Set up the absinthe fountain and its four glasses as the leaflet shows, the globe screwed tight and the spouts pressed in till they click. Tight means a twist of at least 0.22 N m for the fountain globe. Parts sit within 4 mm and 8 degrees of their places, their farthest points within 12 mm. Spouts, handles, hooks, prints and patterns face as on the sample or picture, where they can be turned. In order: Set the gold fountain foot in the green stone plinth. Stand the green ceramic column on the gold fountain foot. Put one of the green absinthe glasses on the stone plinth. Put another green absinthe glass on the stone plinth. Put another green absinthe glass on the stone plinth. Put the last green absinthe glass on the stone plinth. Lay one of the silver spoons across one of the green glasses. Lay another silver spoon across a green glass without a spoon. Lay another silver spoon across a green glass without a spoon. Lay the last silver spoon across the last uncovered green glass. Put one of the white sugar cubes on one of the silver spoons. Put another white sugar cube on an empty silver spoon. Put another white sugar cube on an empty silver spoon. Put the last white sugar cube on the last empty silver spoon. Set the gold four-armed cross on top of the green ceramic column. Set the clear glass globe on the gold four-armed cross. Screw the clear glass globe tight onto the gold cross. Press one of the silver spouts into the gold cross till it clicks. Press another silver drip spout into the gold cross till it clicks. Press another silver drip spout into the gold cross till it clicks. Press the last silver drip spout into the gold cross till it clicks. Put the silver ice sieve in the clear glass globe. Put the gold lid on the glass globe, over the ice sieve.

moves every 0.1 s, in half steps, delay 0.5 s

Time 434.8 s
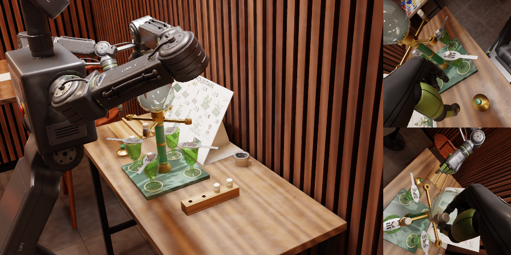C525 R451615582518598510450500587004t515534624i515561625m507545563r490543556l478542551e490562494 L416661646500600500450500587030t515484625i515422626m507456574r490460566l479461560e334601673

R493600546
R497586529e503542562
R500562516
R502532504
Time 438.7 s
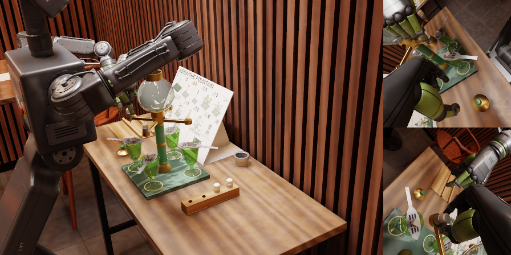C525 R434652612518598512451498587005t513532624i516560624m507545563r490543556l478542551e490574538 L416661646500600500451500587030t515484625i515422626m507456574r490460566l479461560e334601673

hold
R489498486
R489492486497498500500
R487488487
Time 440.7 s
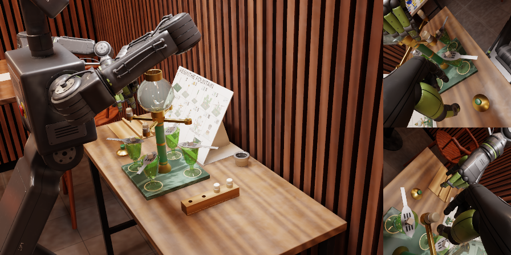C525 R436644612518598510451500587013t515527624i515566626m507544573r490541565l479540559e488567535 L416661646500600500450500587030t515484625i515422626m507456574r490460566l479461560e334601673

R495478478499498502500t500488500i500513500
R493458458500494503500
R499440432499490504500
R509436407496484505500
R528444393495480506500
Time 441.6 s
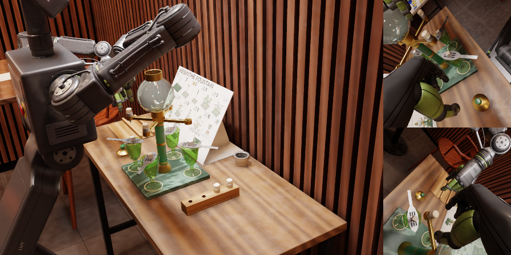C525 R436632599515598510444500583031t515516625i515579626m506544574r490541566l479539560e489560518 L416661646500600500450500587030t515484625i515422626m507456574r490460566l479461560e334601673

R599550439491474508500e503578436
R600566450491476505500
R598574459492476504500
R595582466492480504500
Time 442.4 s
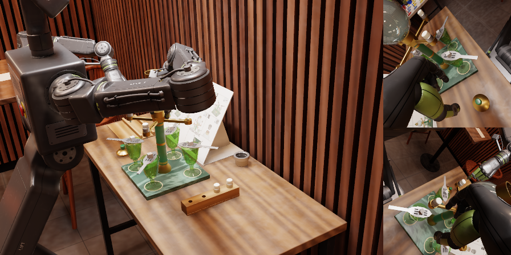C525 R471643566502600503418500558031t515515625i515579626m506544574r490541566l479539560e496590479 L416661646500600500450500587030t515484625i515422626m507456574r490460566l479461560e334601673

R574600483
R568596486
R557592487
R540576489
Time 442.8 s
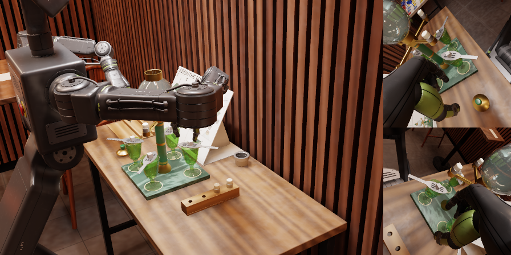C525 R490662561499600500414499551031t515515625i515579626m506544574r490541566l479539560e497599481 L416661646500600500450500587030t515484625i515422626m507456574r490460566l479461560e334600673

R523552491e502520520
R509524495
hold
R498498499
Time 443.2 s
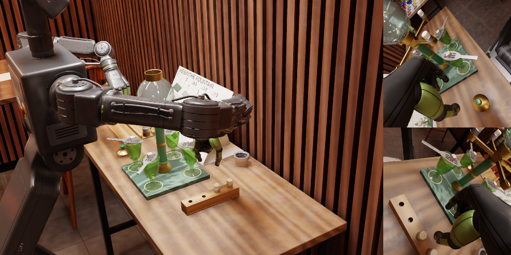C525 R505684557499600500414500551031t515515625i515579626m506544574r490541566l479539560e498609486 L416661646500600500450500587030t515484625i515422626m507456574r490460566l479461560e334601673

hold
hold
R498514493t500503500i500498500
R496528486t500506500i500495500
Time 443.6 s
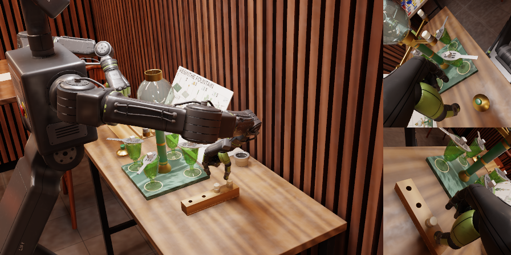C525 R508691556500600500414500551031t515515625i515579626m506544574r490541566l479539560e498612488 L416661646500600500450500587030t515484625i515422626m507456574r490460566l479461560e334601673

R496536489
R498534496t500505500i500495500
R498528499t500504500i500495500
R498520499t500504500i500494500
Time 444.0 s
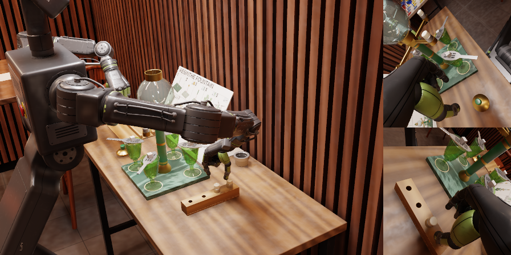C525 R507694555500600500414500551030t515516625i515578626m506544574r490541566l479539560e498613488 L416661646500600500450500587030t515484625i515422626m507456574r490460566l479461560e334601673

Rt500505500i500494500
Rt499505500i499494500
Rt499505500i499494500
Rt500505500i500494500
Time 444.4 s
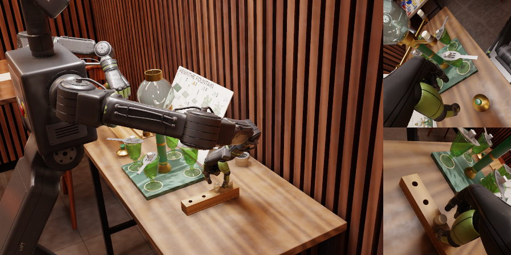C525 R507700554500600500414500551021t516522625i515573626m506544574r490541566l479539560e497617489 L416661646500600500450500587030t515484625i515422626m507456574r490460566l479461560e334601673

Rt500505500i501493500
Rt500505500i501493500
Rt500505498i501494498
Rt501515495i502484494m500500498r500500498l500501498
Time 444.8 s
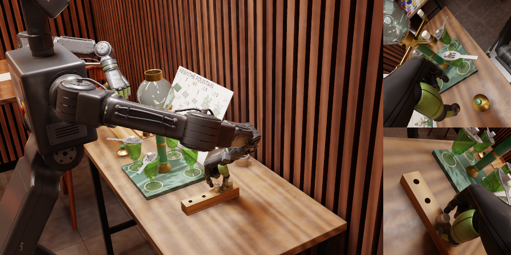C525 R507701555500600500414500551013t515527625i515566626m506544574r490541566l479539560e497618490 L416661646500600500450500587030t515484625i515422626m507456574r490460566l479461560e334601673

Rt503525490i505475489m501500497r500500497l501500497
Rt503528489i505473488
R500496497t503528489i505473488m500500497r500500497l501501497
R500478497m500500497r500500497l501500497
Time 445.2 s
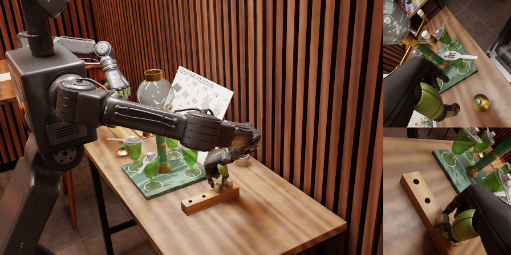C525 R507701555500600500414500551008t515530625i516562626m506544574r490541566l479539560e497617490 L416661646500600500450500587030t515484625i515422626m507456574r490460566l479461560e334601673

R499456502m500500497
R499432517t504527489m500500497r500500497l500500498e507462501
R499416536
R498406560500498500500i504472487m500500497r500501497l500500498
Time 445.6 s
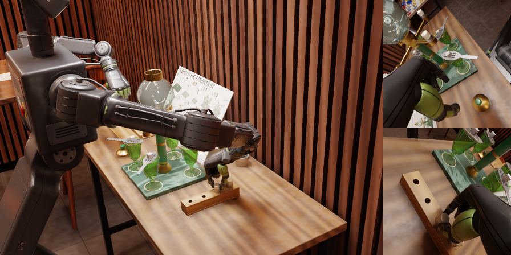C525 R507701555500600500414500551005t515532624i516560625m507544571r490540563l479539557e497618489 L416661646500600500450500587030t515484625i515422626m507456574r490460566l479461560e334601673

R494408577500496500500
R492410586500494500500m500500497l500501498
R489414589500492500500m500500497r499501498e509462580
R482418591500490500500e504460586
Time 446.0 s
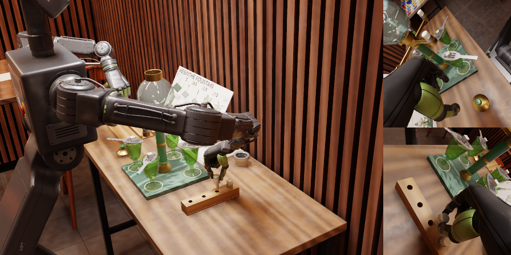C525 R508688559500600500414500551005t515533624i517561626m506544567r490540559l479540554e499611489 L416661646500600500450500587030t515484625i515422626m507456574r490460566l479461560e334601673

R475422593500488500500e498468591
R467428594500488500500t505527489m500501500r500502499l500501499e491474596
R461432595500488500500e483472597
R454440594500488500500e474474598
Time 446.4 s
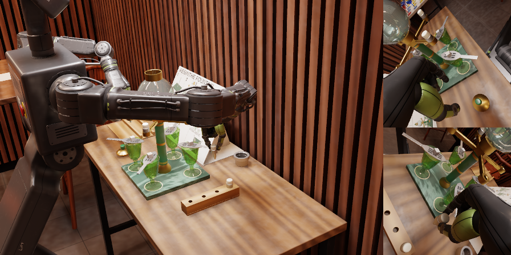C525 R506669577500600500412500547005t515533624i516561626m507544564r490541557l479540552e501604503 L416661646500600500450500587030t515484625i515422626m507456574r490460566l479461560e334601673

R442448592501488498500e470480597
R428458588501490498500e465482590
R419466581501490498500e461482582
R410478569500490500500e462494572
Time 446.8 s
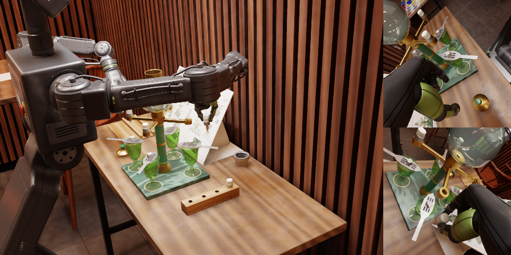C525 R500654598500600499408500539005t516533624i516560625m507545563r490543556l478541551e499597523 L416661646500600500451500587030t515484625i515422626m507456574r490460566l479461560e334601673

R409482557502492501500e466496557
R425494542e475506544
R444500527501498498500e482512529
R470502512500498500500e488514518
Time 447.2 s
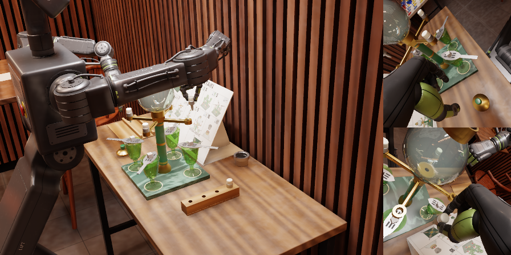C525 R486645618500600499405501531005t516533624i516560625m507545563r490543556l478542551e492592542 L416661646500600500450500587030t515484625i515422626m507456574r490460566l479461560e334601673

hold
R501498496502500501500
hold
R500496497t502527489
